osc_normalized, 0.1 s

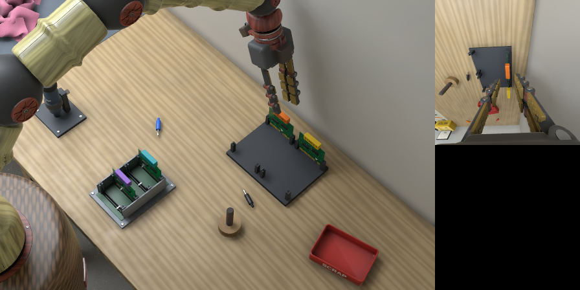R 688 314 146, 20 -29 -94, 82 58 -1, 36. Camera 383 -668 1483, 9 55 -83, 99 -14 1

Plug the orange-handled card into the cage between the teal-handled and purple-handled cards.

[0.000, 0.001, -0.018, 0.000, 0.000, 0.000, 0.46]
